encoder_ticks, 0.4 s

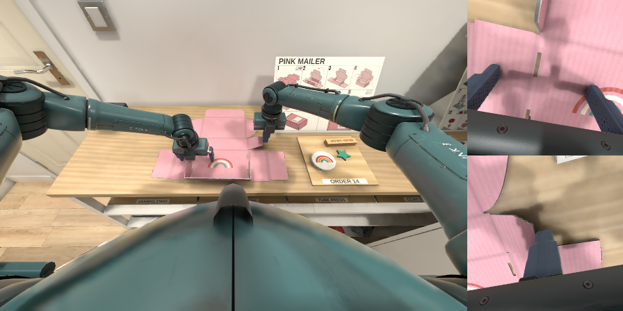R joints 76 17 -95 56 83 -74 41, 576 -131 863, 1 -1 -100, -1 -100 1, 0. L joints 87 29 -121 91 -107 52 -110, 498 143 836, 21 -1 -98, -4 -100 0, 110. Torso joints 453. Base. Head 0 53. Camera 101 0 1373, 61 0 -79, 0 -100 0
2909,2241,962,2681,2996,1202,2516,0,3033,2376,671,3083,826,2645,791,110,453,0,0,2048,2047,2648

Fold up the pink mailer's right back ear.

2876,2230,964,2632,2989,1230,2481,0,3017,2369,666,3065,820,2632,785,110,452,0,0,2048,2046,2648
